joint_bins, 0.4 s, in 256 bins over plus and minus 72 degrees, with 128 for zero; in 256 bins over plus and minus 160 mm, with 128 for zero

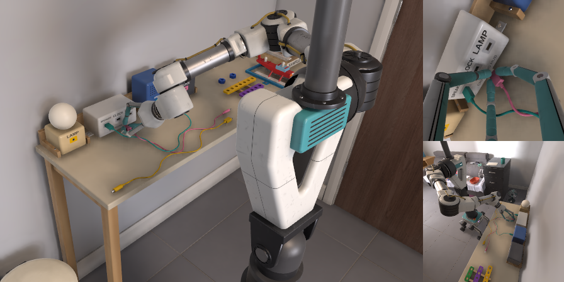R joints 90 33 -108 104 -153 62 91, 688 -63 28, 76 7 -65, -65 -7 -76, 11, tips 0 -11 200, 12 4 200, -12 1 199. Torso joints 284. Base. Camera -318 578 831, 56 -59 -58, -68 -73 8

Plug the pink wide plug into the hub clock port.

127 128 128 128 127 128 128 0 128 128 128 128 128 128 128 128 128 128 128 128 128
